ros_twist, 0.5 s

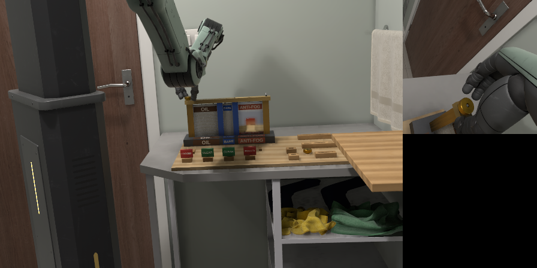R 515 519 197, 2 5 -100, -8 100 5, 41, tips 19 26 149, 30 86 150, 8 86 150, -13 49 79. Base. Camera -390 -937 444, 53 82 -23, 83 -56 -7

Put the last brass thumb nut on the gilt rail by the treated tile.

twist: {linear: {x: 0.007, y: -0.015, z: 0.070}, angular: {x: 0.00, y: 0.00, z: 0.00}}
gripper: {position: 0.040}
thumb: {thumb_x: 0.000, thumb_y: 0.000, thumb_z: 0.000}
index: {index_x: 0.000, index_y: 0.000, index_z: 0.000}
middle: {middle_x: 0.000, middle_y: 0.000, middle_z: 0.000}
ring: {ring_x: 0.000, ring_y: 0.000, ring_z: 0.000}
cmd_vel: {linear: {x: 0.000, y: 0.000}, angular: {z: 0.000}}
